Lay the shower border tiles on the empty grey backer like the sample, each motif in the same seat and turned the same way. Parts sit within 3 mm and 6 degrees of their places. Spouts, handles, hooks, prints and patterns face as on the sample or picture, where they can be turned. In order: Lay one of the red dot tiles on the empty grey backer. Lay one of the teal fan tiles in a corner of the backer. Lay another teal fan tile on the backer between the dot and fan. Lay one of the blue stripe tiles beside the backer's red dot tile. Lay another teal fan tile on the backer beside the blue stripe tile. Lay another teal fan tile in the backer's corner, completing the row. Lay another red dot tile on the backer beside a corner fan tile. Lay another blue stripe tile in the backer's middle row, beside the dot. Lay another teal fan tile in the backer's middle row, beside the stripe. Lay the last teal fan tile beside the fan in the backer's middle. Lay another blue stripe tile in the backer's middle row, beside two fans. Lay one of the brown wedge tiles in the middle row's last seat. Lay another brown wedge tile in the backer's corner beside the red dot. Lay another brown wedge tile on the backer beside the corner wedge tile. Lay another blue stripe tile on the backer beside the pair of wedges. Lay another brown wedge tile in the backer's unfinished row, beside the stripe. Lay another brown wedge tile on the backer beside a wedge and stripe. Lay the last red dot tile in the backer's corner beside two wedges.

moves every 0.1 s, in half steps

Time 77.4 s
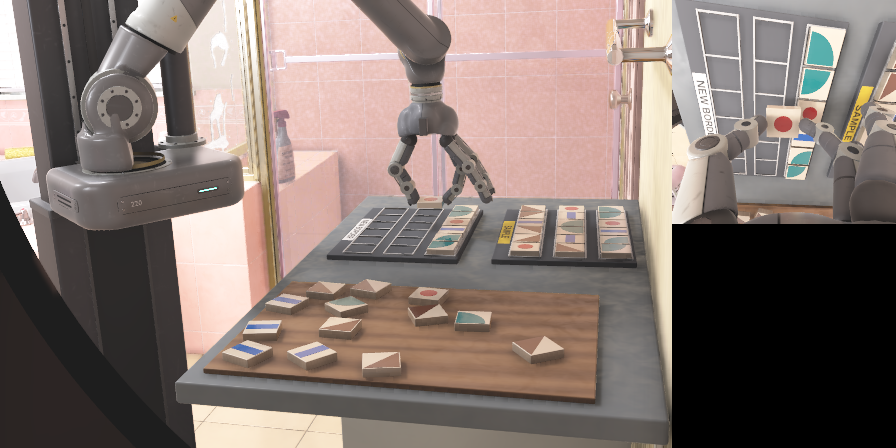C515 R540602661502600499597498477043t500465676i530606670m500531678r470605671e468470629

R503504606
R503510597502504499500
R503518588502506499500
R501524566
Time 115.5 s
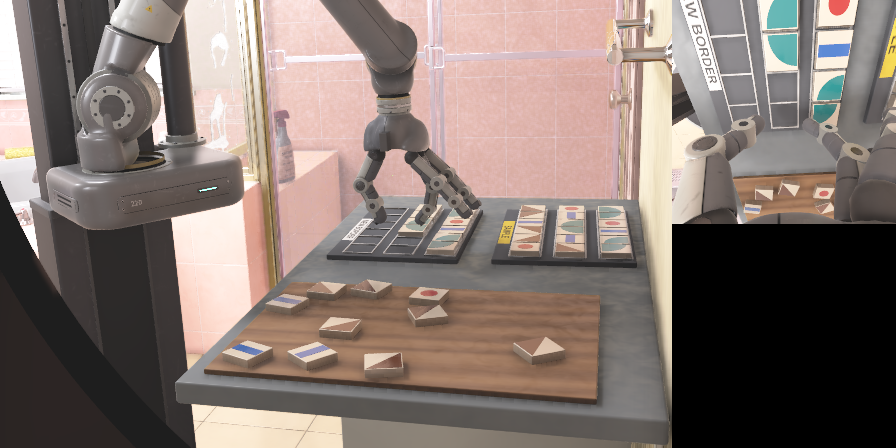C515 R522602623502600499592498462052t500461676i530624657m500536678r470624657e454460615

R468500402500514500500
R469498401498514501500
R469500401498514501500
R468500402500514500500
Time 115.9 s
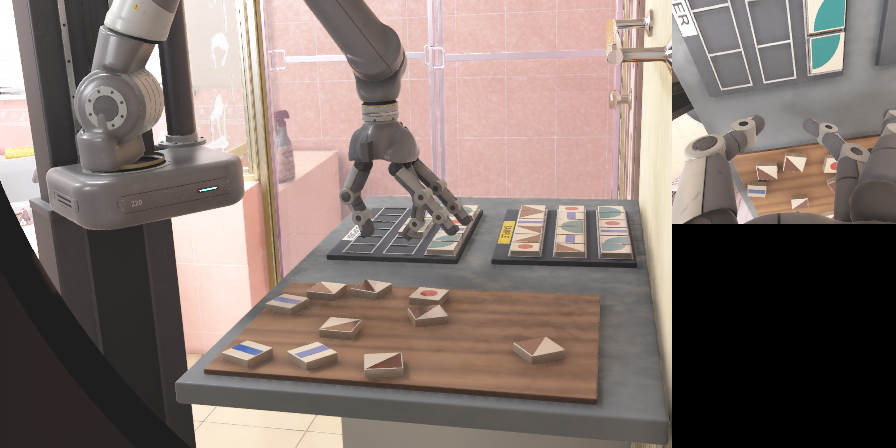C515 R516602604502600499588498453052t500461676i530624657m500536678r470624657e450458608

R469500401500514500500
R469500401498514501500
R470500403498514501500
R468500402498514501500
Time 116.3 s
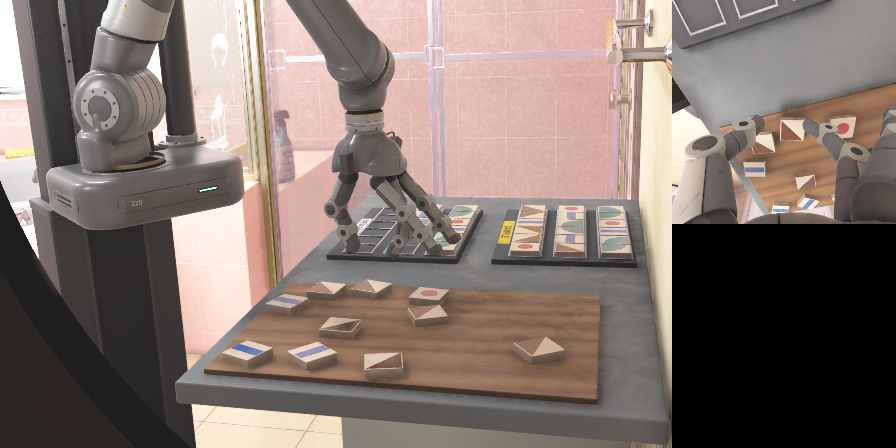C515 R510602582502600499583498444052t500461676i530624657m500536678r470624657e447458601

R468500402500514500500e497504475
R469500401500514500500
R469500401498514501500
R468500402498514501500
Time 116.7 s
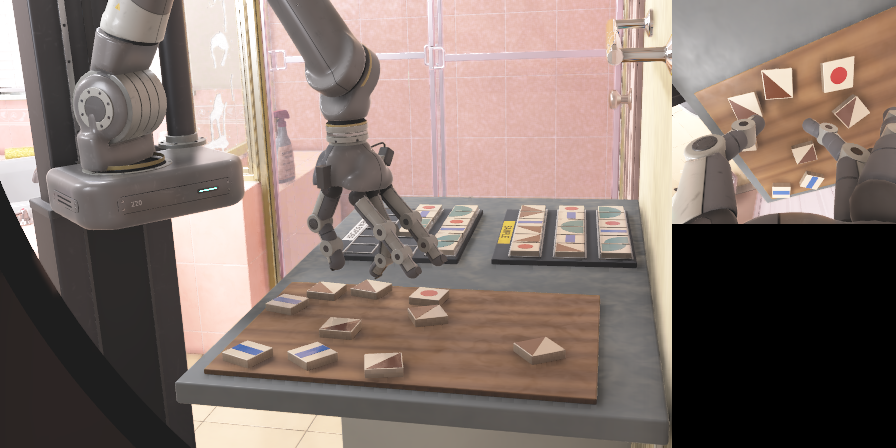C515 R503602561502600499577498436052t500461676i530624657m500536678r470624657e447459595

R469498401500514500500
R469500401500514500500
R468500402498514501500
R469500404498514501500
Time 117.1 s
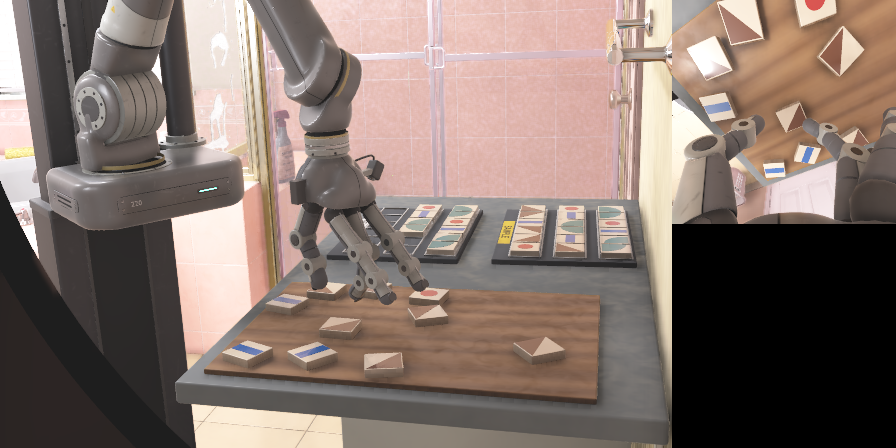C515 R496602539501600499569498428052t500461676i530624657m500536678r470624657e447461586

R469504404498514501500
R471508405499514498500
R474514415499514498500
R480518436498510501500
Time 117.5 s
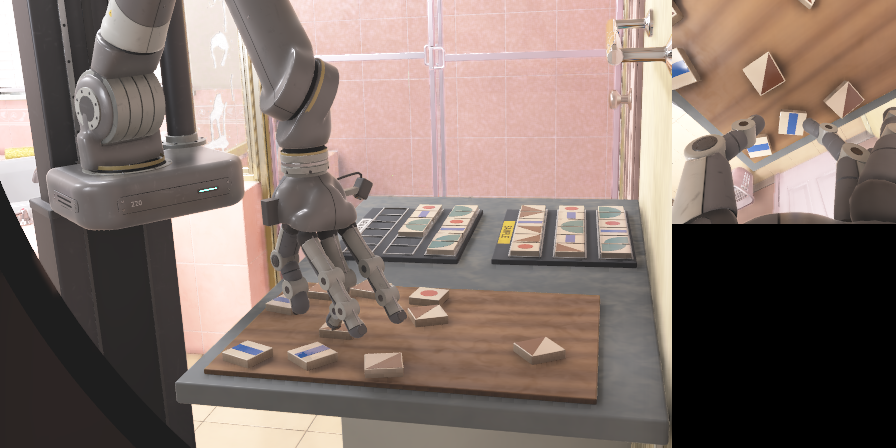C515 R489604516501600499560498420052t500461676i530624657m500536678r470624657e448466575

R490522465498508501500
R496518487
hold
R500502500
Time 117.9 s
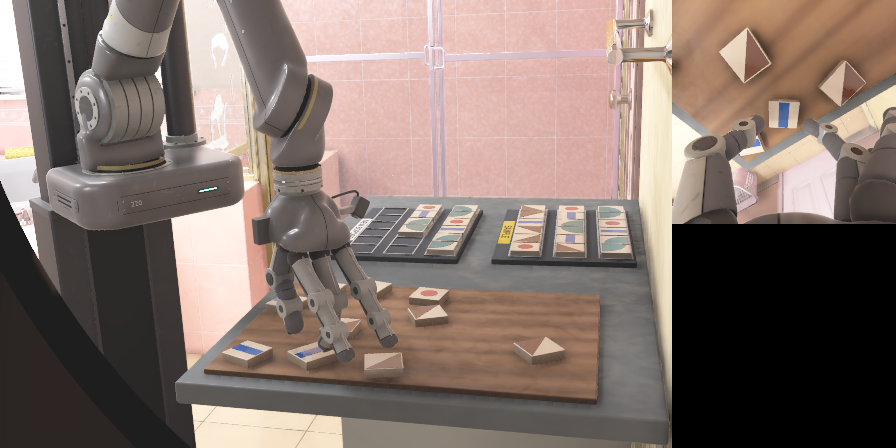C515 R487607511501600498557498418052t500461676i530625657m500536678r470624657e450469572

hold
R501500502
hold
hold
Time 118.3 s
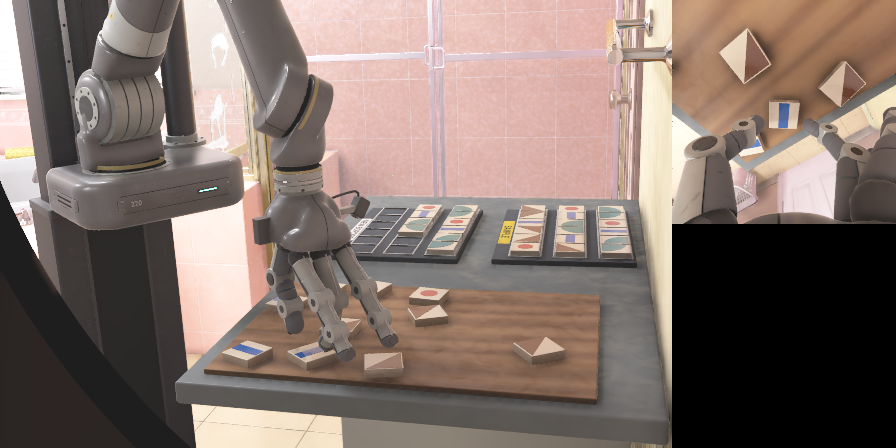C515 R488607511501600498557498418052t500461676i530625657m500536678r470624657e450469572

hold
R501500502
hold
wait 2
R500508500
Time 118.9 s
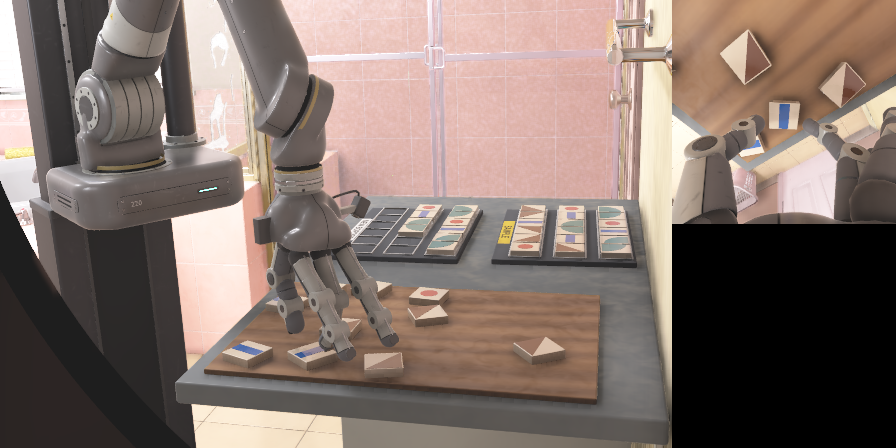C515 R488607511501600498557498418052t500461676i530624657m500536678r470624657e450469572

R500518500500502500500
R500520500
R500518500
R500514500
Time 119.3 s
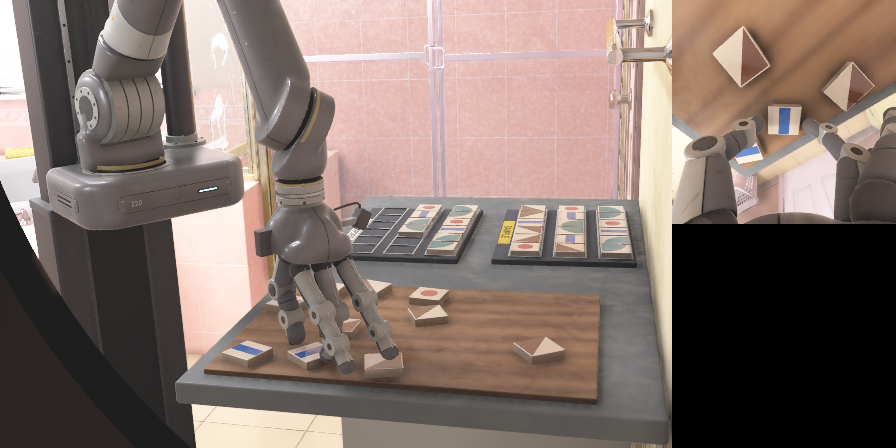C515 R488612511501600498556498417052t500461676i530624657m500536678r470624657e452470570

R500510500
R500506500
R500504500
hold
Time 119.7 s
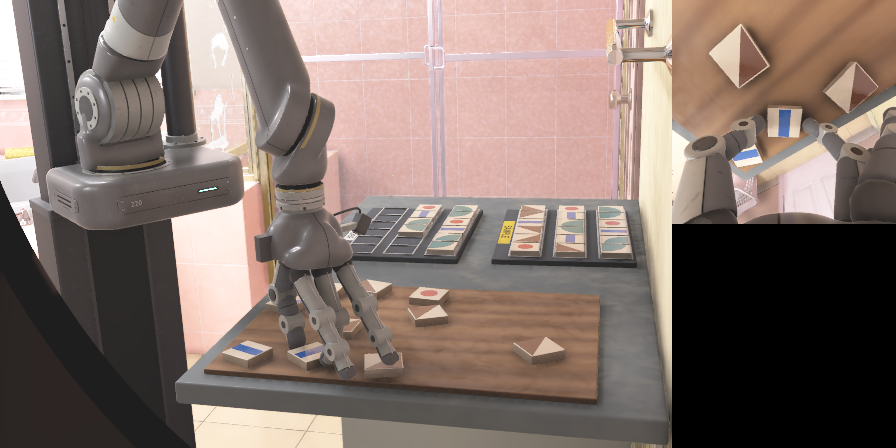C515 R488613511501600498556498417052t500461676i530625657m500536678r470624657e452471569

hold
R500500500
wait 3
Rt500505500m500495500
R500502500
Rt500505500m500495500
Rt500505500m500495500
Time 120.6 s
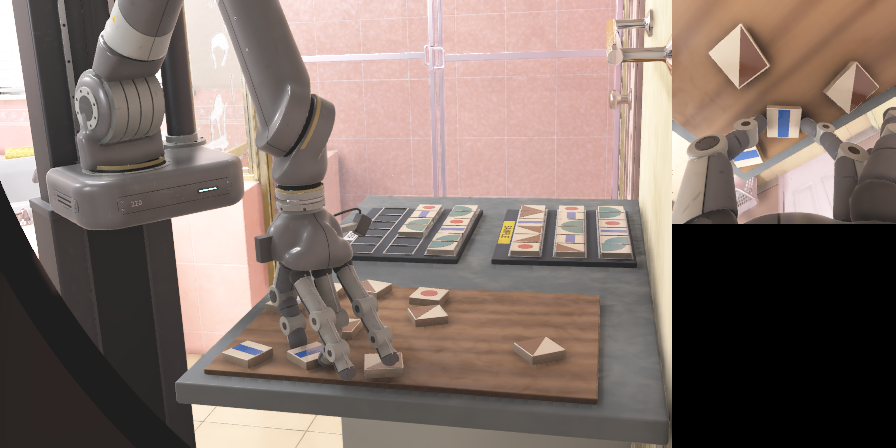C515 R488613511501600498556498417045t500465676i530625657m500533678r470624657e452471569

Rt500502499i500499501m500496499r500499501
Rt500504499i500494505m500494498r500494505
R500492500i500493506r500493506
R500476500t500505499i500492506m500493498r500492506
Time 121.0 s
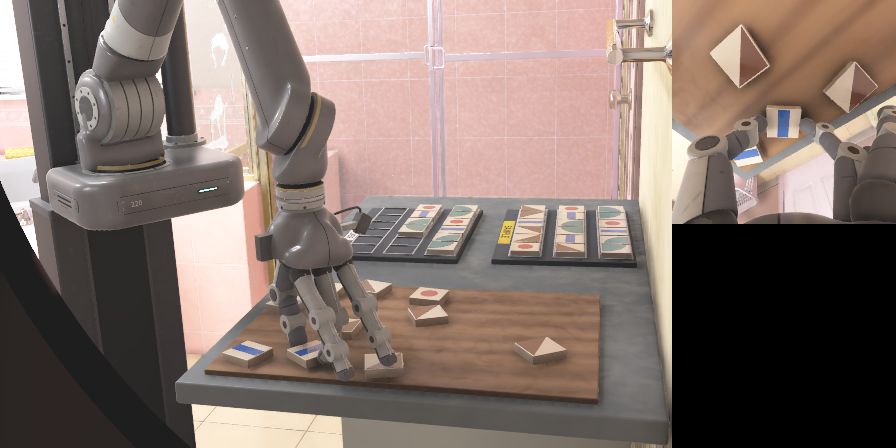C515 R488612511501600498556498417043t500465676i530619661m500531678r470619661e452471570

R504462513499498498500i500492506m500494499r500492506
R512454539500496500500i500492506r500492506
R520458564500492500500i500493505r500493505
R528472584500488500500i500492505r500492505
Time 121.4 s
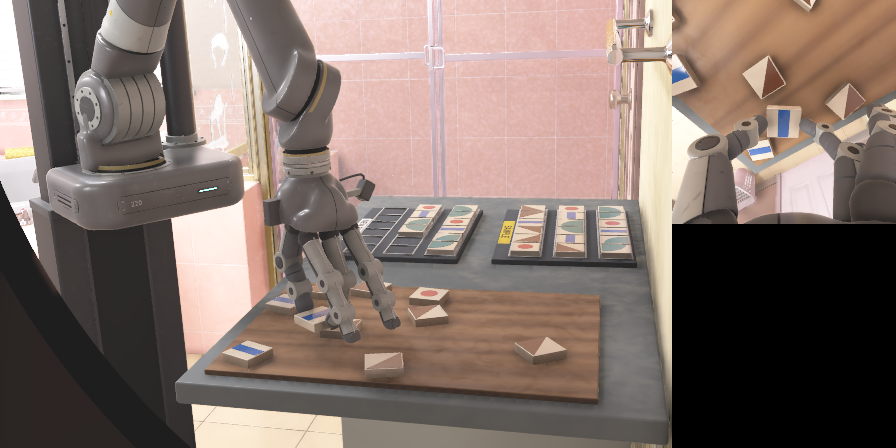C515 R491603521502600498560497420043t500465676i530610668m500531678r470610668e448465577

R531484594500486500500
R530492597501484502500
R530498597501484502500
R532500598500484500500
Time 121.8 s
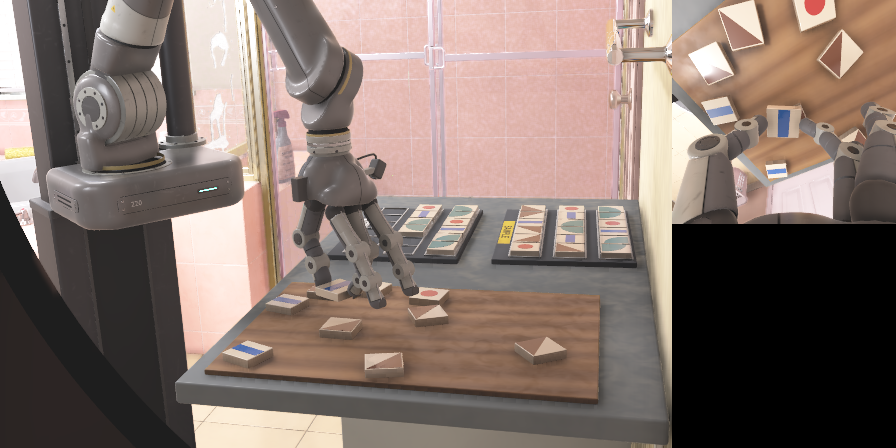C515 R498602543501600498569497428043t500465676i530606670m500531678r470606670e447460588

R532500598502484499500
R531498599503486501500
R530500597503486501500
R531500599500484500500
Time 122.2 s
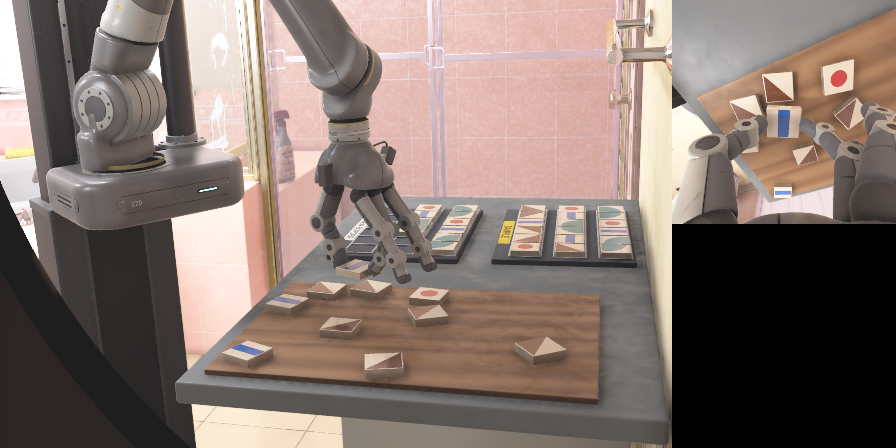C515 R503602562501600499576498435043t500465676i530606670m500531678r470606670e446458596

R531500596500484500500
R531500599502486499500
R530500597502486499500
R530498597502484499500
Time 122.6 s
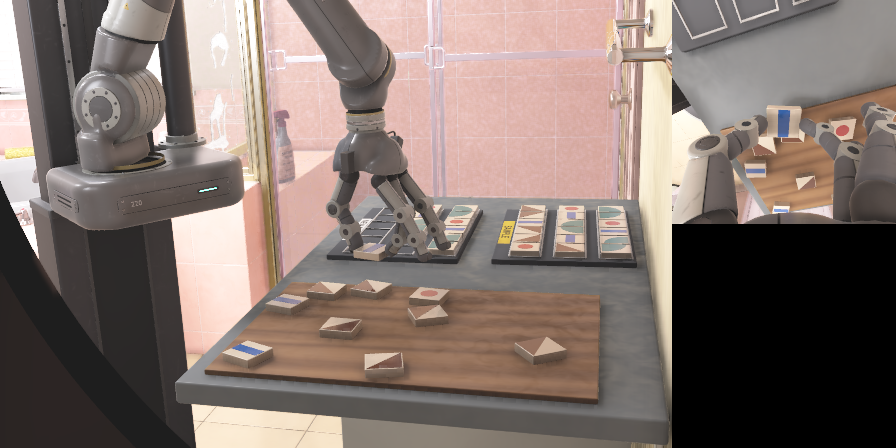C515 R511602586502600499584498446043t500465676i530606670m500531678r470606670e447458603

R532498598500484500500
R532500598500484500500
R530500597502486499500
R530500597502486499500
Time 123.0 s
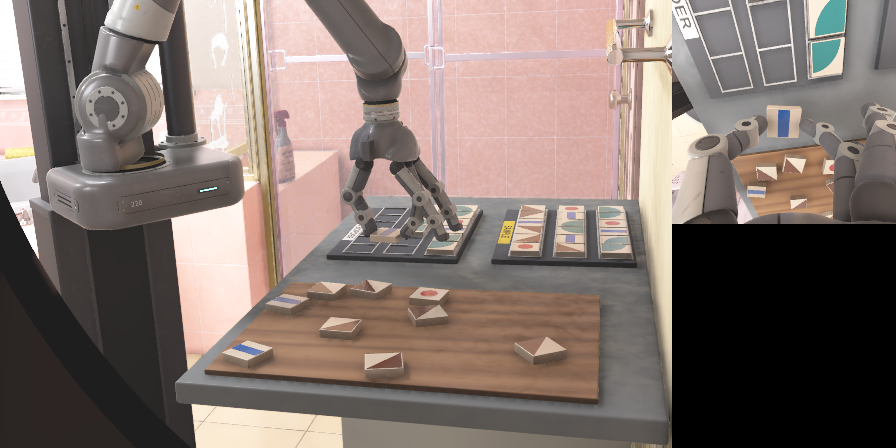C515 R517602605502600499589498454043t500465676i530606670m500531678r470606670e450458610

R531502596502484499500
R531506599502484499500e527514538
R530510592500486500500e530516539
R525516583500484500500
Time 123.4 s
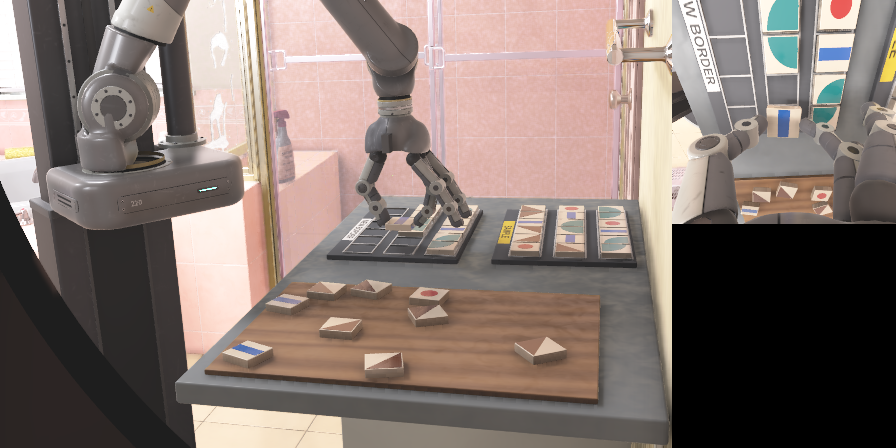C515 R524604629502600499594498467043t500465676i530606670m500531678r470606670e456461618

R518524560502486499500
R510526530502492499500
R503520512502496499500
hold
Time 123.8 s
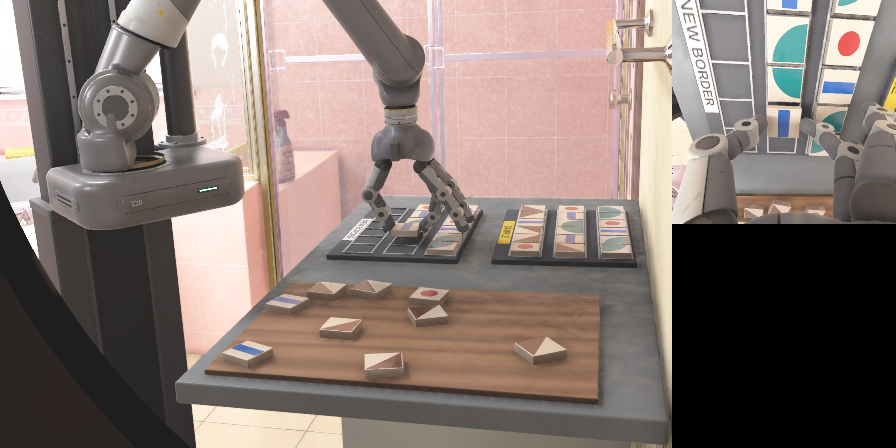C515 R526608635502600499596498472043t500465676i530606670m500531678r470606670e462465621

hold
hold
hold
hold
R499500498
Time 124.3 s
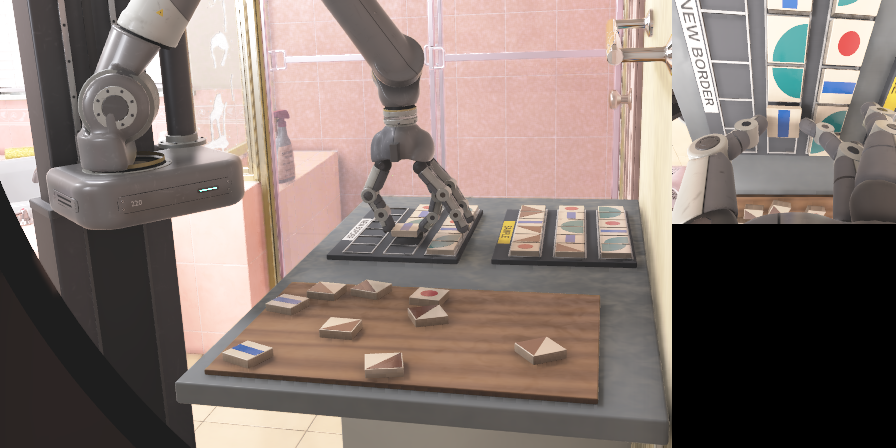C515 R526609635502600500596498472043t500465676i530606670m500531678r470606670e462465620

hold
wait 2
R499502498
R499506498
R500510500
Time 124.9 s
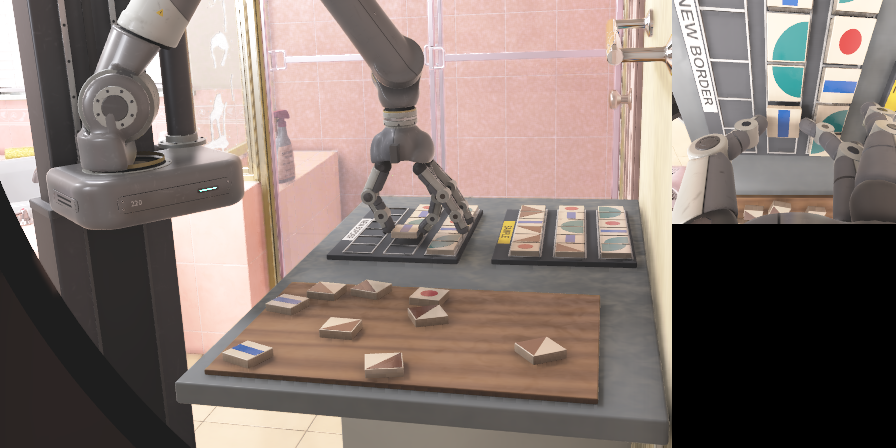C515 R526609635502600500596498472043t500465676i530606670m500531678r470606670e462465620

R500514500
R500514500
R500510500
R500506500
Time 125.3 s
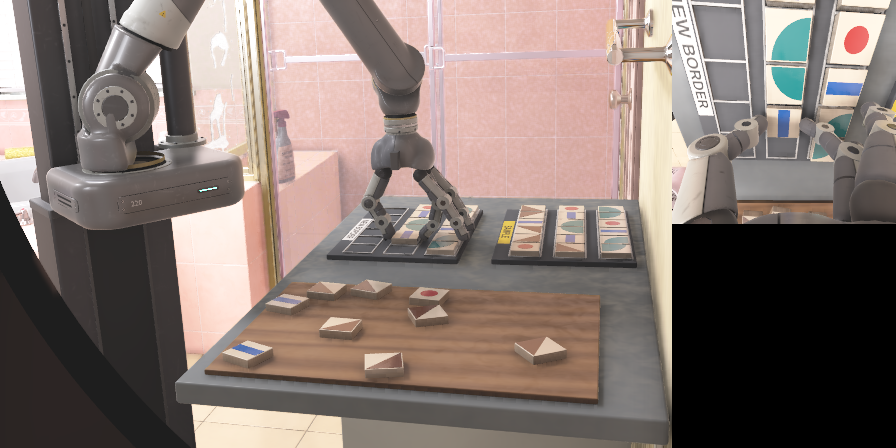C515 R526612635502600500596498472043t500465676i530606670m500531678r470606670e464466621

R500504500
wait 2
Rt500503499m500495499
Rt500501500m500498500
R500498500t500499500m500501500
Rt500498500m500502500
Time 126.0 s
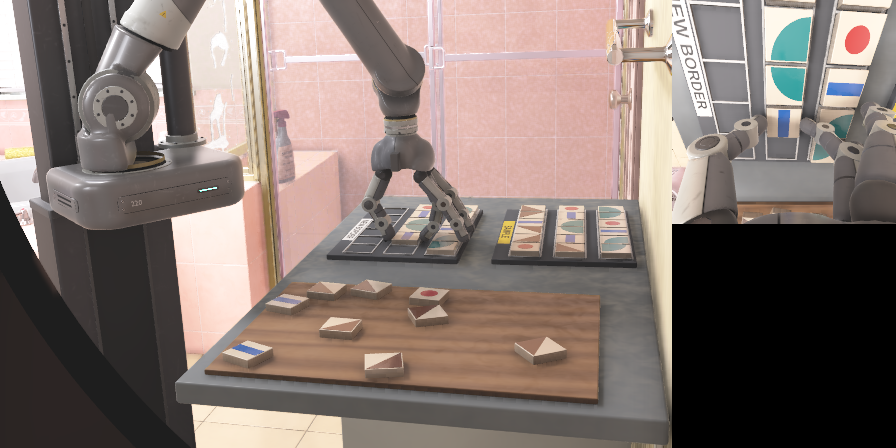C515 R526613635502600500596498472045t500465676i530606670m500533678r470606670e464467621

Rt500496500m500503500
Rm500503500
Rt500498500i500505497m500503500r500505497
Ri500512492r500512492
Ri500514491r500514491
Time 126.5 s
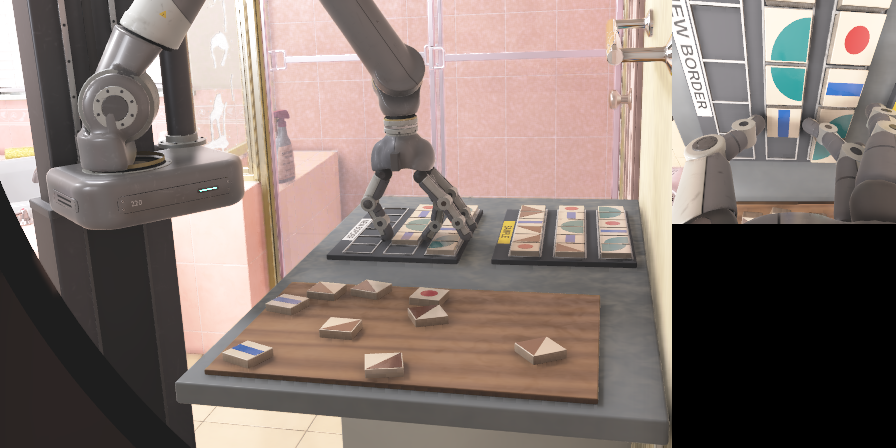C515 R526612635502600500596498472051t500462676i530610668m500536678r470610668e464466621

Ri500512491r500512491
Ri500508494r500508494
Ri500505496r500505496
Ri500503497r500503497
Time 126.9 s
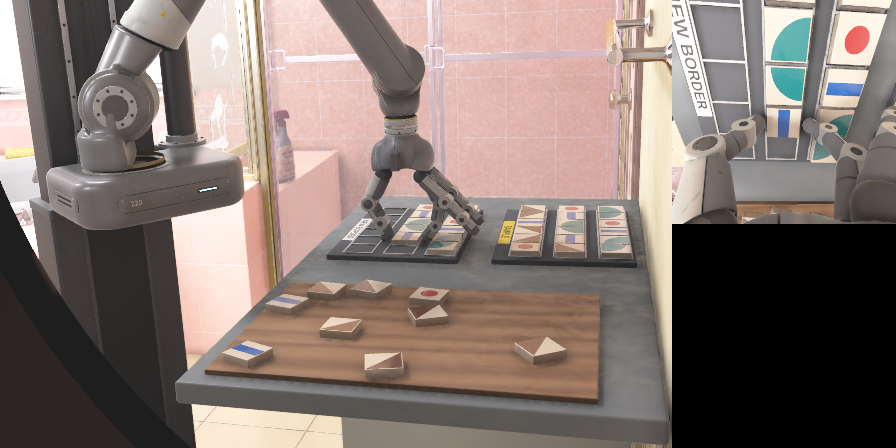C515 R526612635502600500596498472051t500462676i530624658m500536678r470624658e464466621

R500498500
R499486498i500501499r500501499
R497470495498502501500i500505496r500505496
R491460473498504501500i500505496r500505496
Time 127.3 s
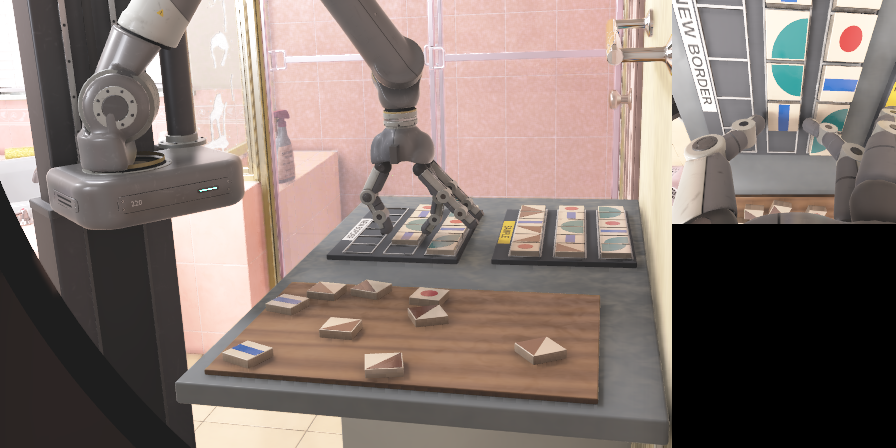C515 R526608634502600499596498471051t500462676i530624658m500536678r470624658e462465620

R484458445500506500500i500502498r500502498
R478468419500508500500
R471480405500512500500i500501499r500501499
R471492400500512500500
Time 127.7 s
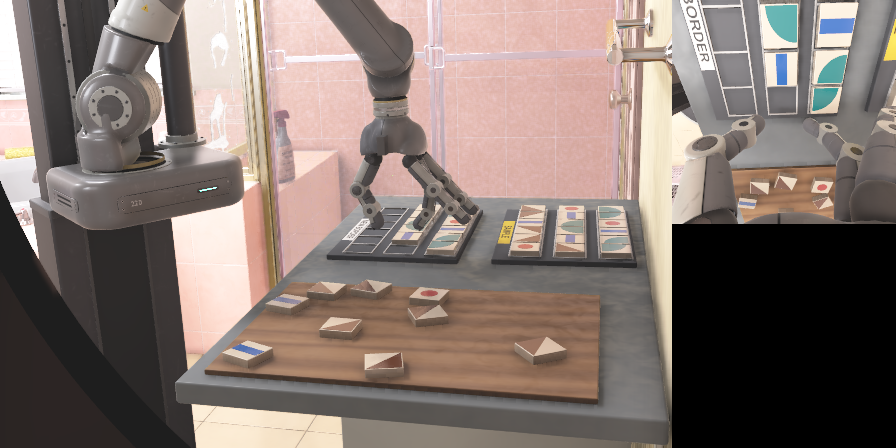C515 R521602616503600499593497464051t500462676i530623659m500536678r470623659e454460614

R472496398500512500500
R472500398501514502500
R470500399499514503500i500502498r500502498
R470502399498512501500
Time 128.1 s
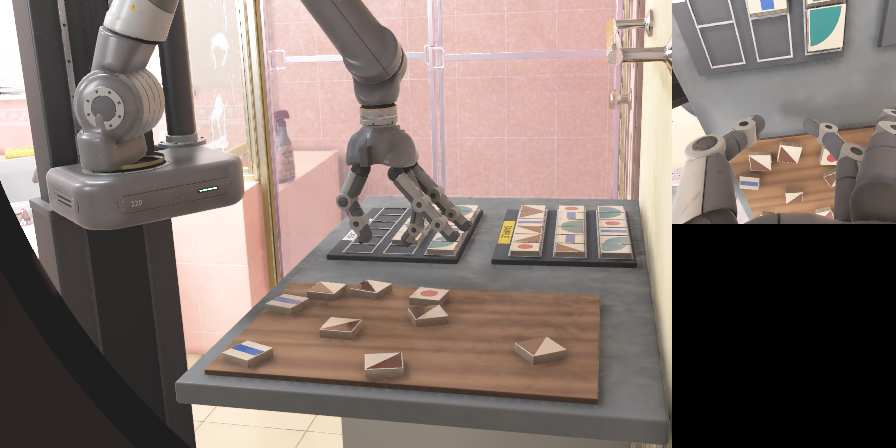C515 R514602593502600499589498455051t500462676i530623658m500536678r470623658e450458606

R471504400500512500500
R475512408500514500500
R478518419498512501500
R486522449498510501500
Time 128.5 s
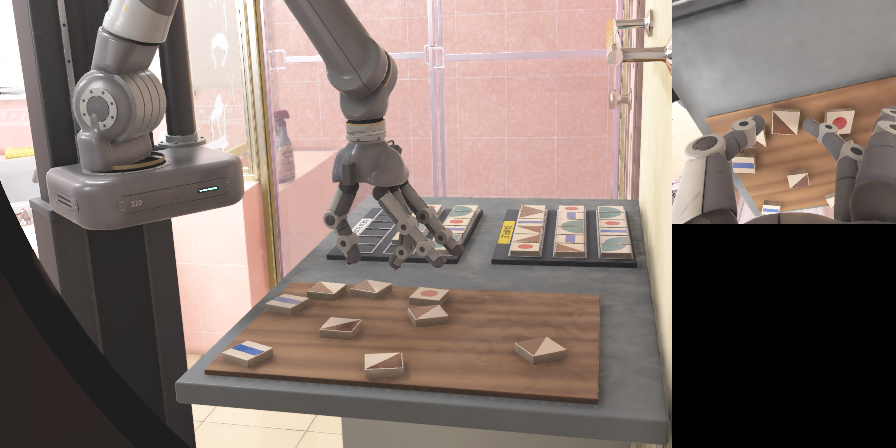C515 R510604576502600499585498448051t500462676i530623659m500536678r470623659e450459599

R493522477
R496514493
hold
R500500500499502498500
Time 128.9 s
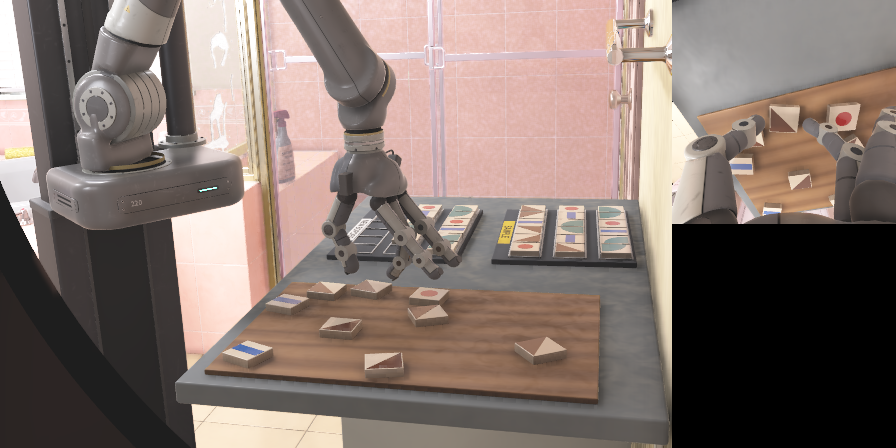C515 R509607573501600499584498446051t500462676i530623659m500536678r470623659e452460597

hold
R500500500500500500500
hold
R500508500
R500516500
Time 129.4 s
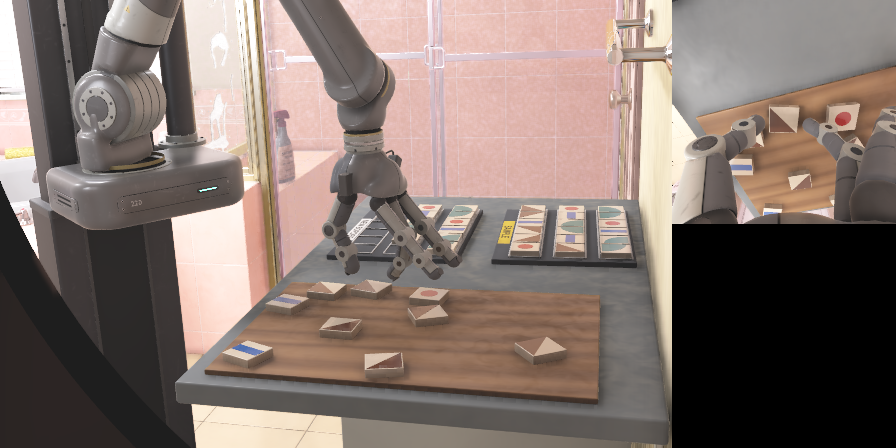C515 R509608573502600499584498445051t500462676i530623659m500536678r470623659e452461597

R502520499
R500518500
R500514500
R500510500
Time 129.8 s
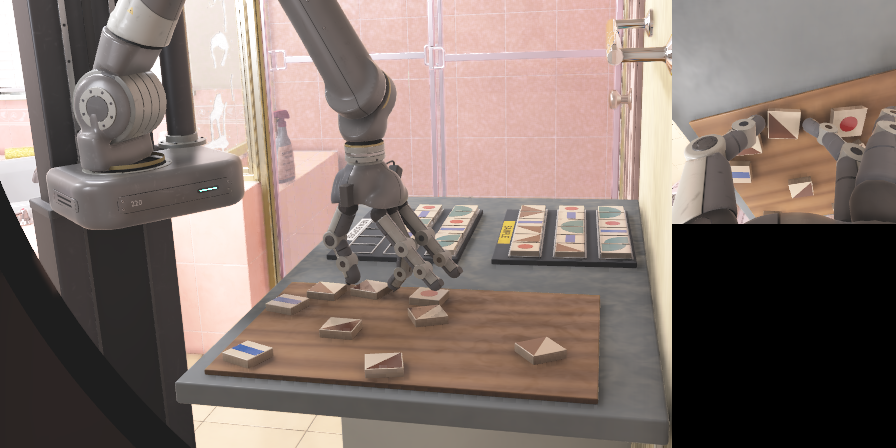C515 R509612573502600499584498445051t500462676i530623659m500536678r470623659e455462596

R500506500
R500504500
hold
hold
hold
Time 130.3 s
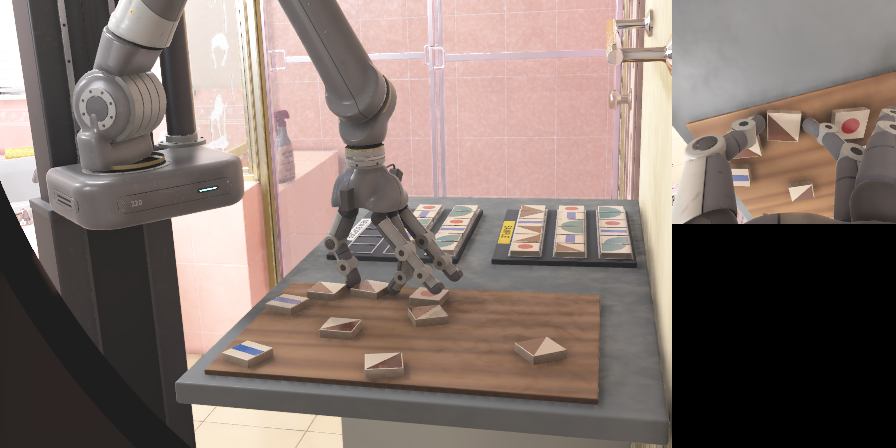C515 R509613573502600499584498445051t500462676i530623659m500536678r470623659e456463596

Rt500505500i500502498m500494500r500502498
hold
R500502500t500505500m500494500
Rt500501500m500499500
Rt500503499i500501499m500495498r500501499
Rt500504499i500498502m500493498r500498502
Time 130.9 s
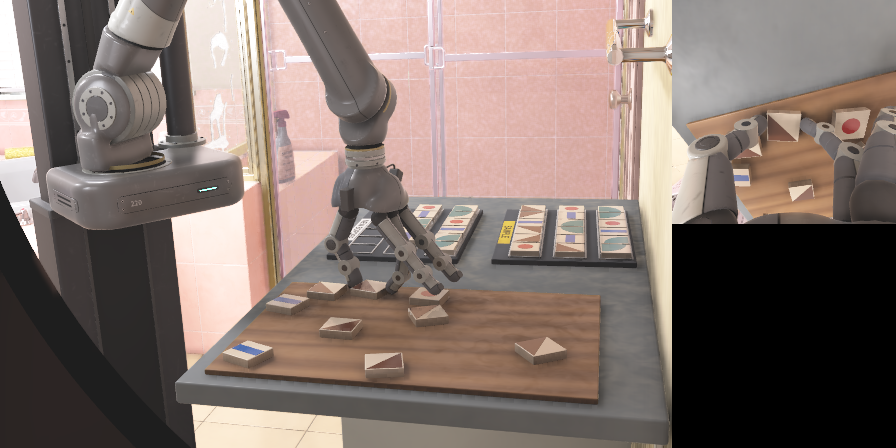C515 R509613573502600499584498445044t500465676i530622659m500532678r470622659e456463596

R499494498i500495504r500495504
R499478498i500495504r500495504
R503462514500498500500i500496503r500496503
R510452539500496500500i500499501r500499501
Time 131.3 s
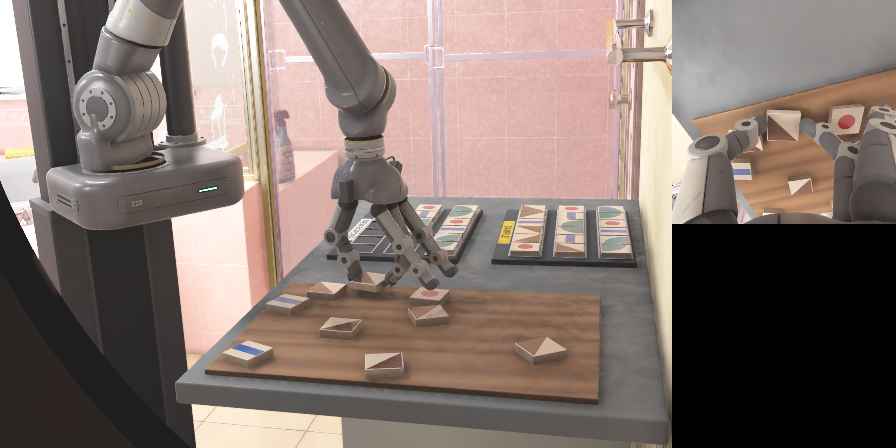C515 R509609574502600499584498446043t500465676i530614666m500531678r470614666e453461597

R520456568498492501500
R524470591498486501500
R528486602500484500500
R529496604502484499500
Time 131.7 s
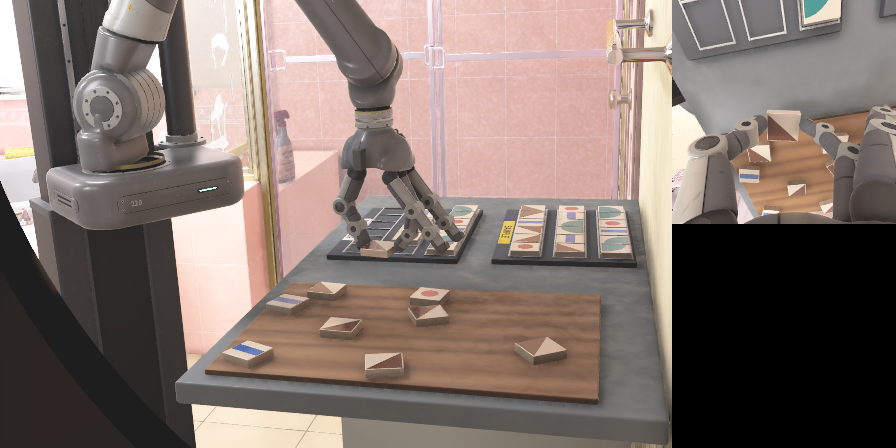C515 R514602592502600498589497454043t500465676i530614666m500531678r470614666e449458605

R529500604501484502500
R530502606501484502500
R528510602502484499500t500504499i500499500r500499500
R524518591502484499500
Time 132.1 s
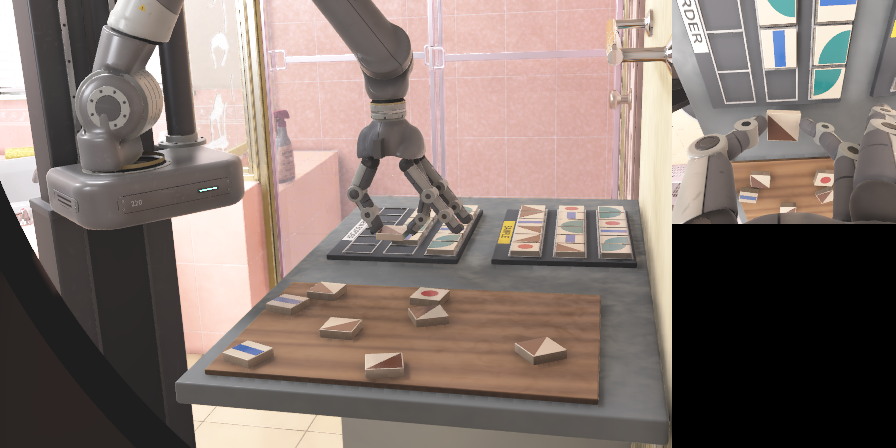C515 R520603615502600499594498465043t500465676i530614666m500531678r470614666e454460612

R516524565502486499500
R510528535502490499500
R503522512
hold
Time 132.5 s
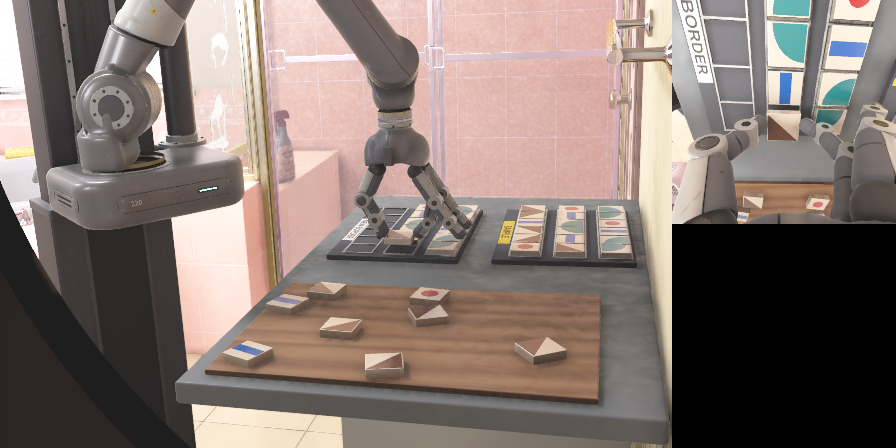C515 R523608624502600499596498472043t500465676i530608670m500531678r470608670e459463615

R500500500
hold
hold
R500502500
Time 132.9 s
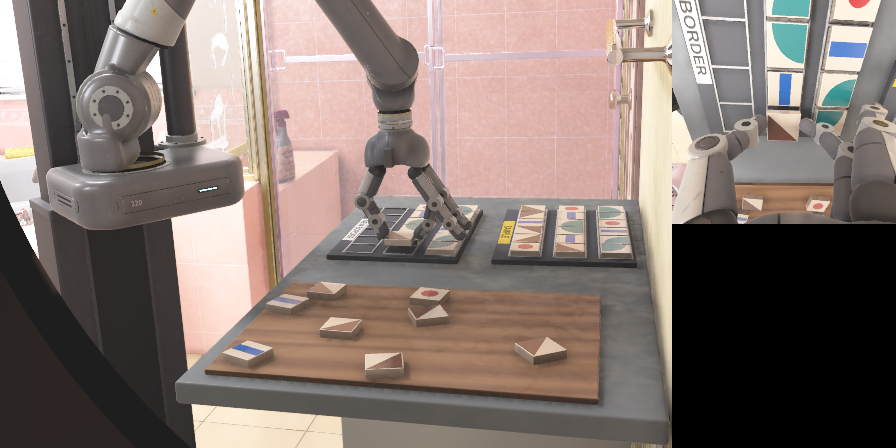C515 R523609624502600500596498472043t500465676i530608670m500531678r470608670e460463615

R500506500
R500512500
R499514498
R499512498
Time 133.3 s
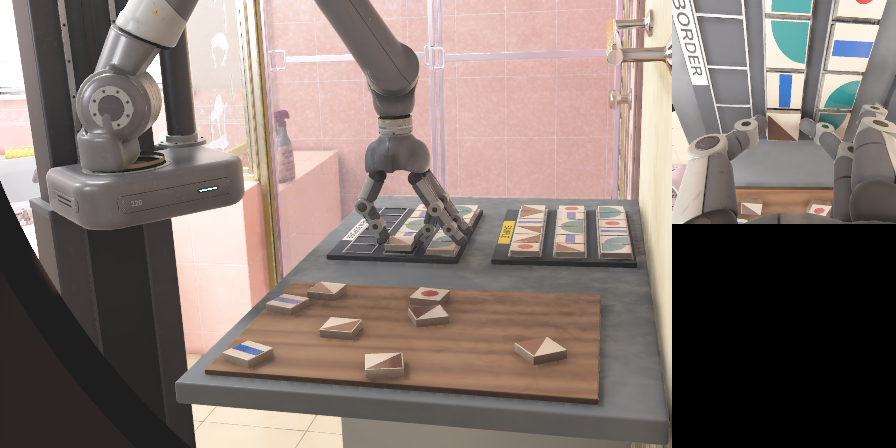C515 R523611624502600500596498472043t500465676i530608670m500531678r470608670e461464615

R500510500
R500506500
R500504500
hold
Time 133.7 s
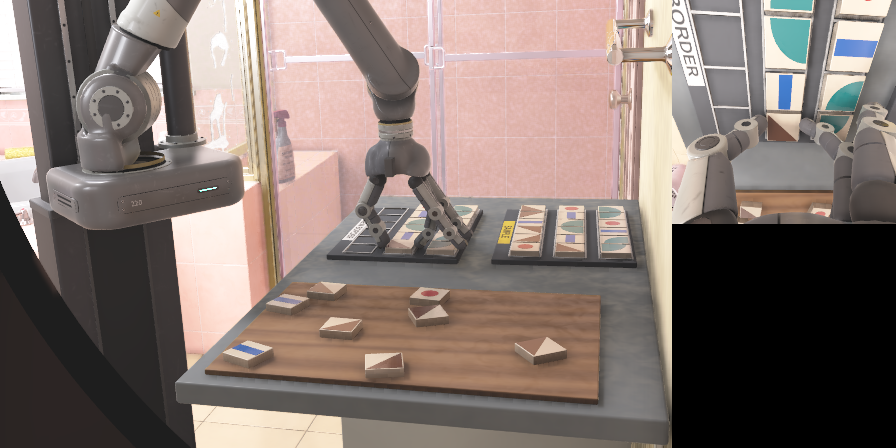C515 R523613624502600500596498472043t500465676i530608670m500531678r470608670e462465615

hold
hold
Rt500502500i500503498m500497500r500503498
Rt500499500i500501500m500499500r500501500
Rt500498500m500501500
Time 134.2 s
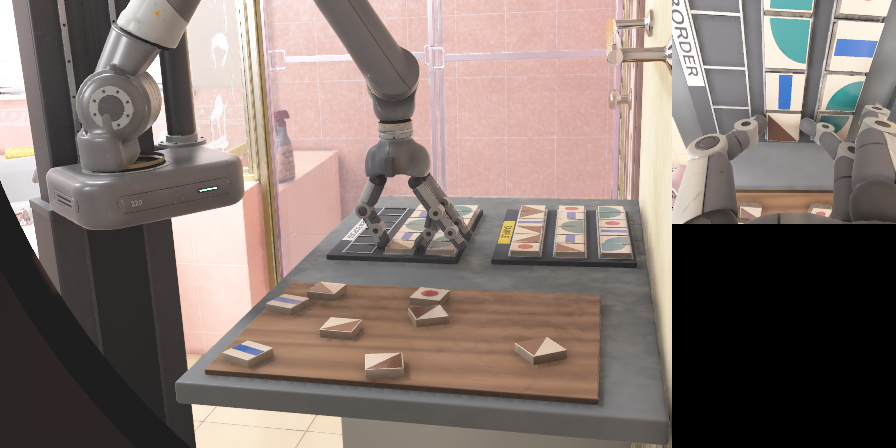C515 R523613624502600500596498472044t500465676i530608670m500532678r470608670e462465615

Rt500497500m500503500
Rt500497500i500499500m500504500r500499500
Ri500501499r500501499
Rt500499500i500509494r500509494
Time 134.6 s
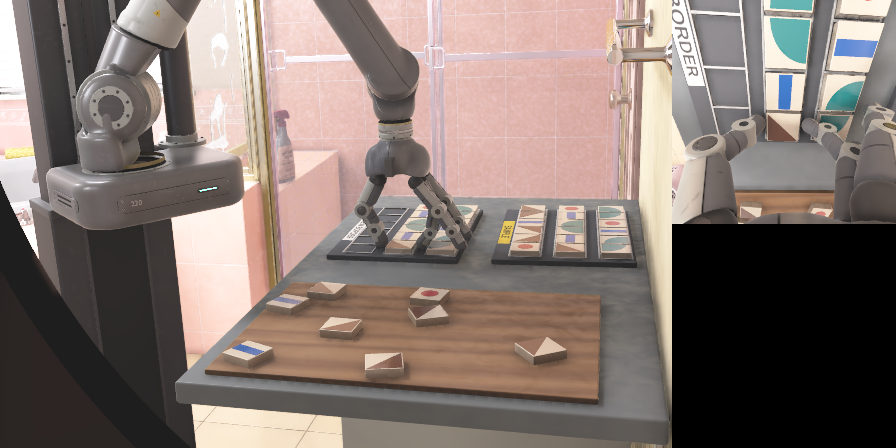C515 R523613624502600500596498472050t500462676i530608670m500536678r470608670e462465615

Ri500513491r500513491
Ri500513490r500513490
Ri500507494r500507494
Ri500505495r500505495
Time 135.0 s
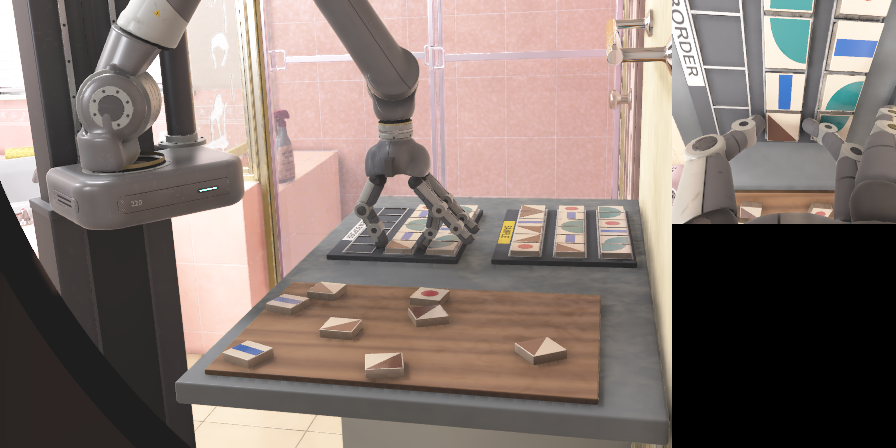C515 R523613624502600500596498472051t500462676i530621661m500536678r470621661e462465615

Ri500504496r500504496
Ri500505496r500505496
R500492500i500503497r500503497
R500478500i500505496r500505496
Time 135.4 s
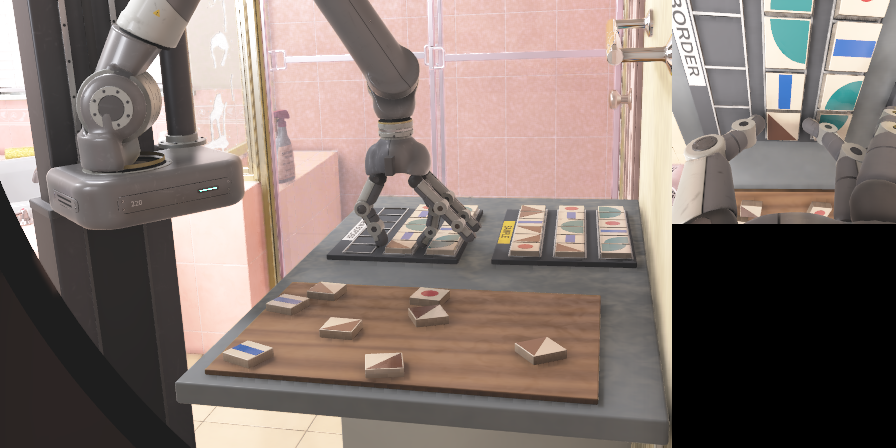C515 R523612624502600500596498472051t500462676i530623659m500536678r470623659e462465615

R491466487i500502498r500502498
R479458466500502500500
R463462442500504500500
R454472425500504500500
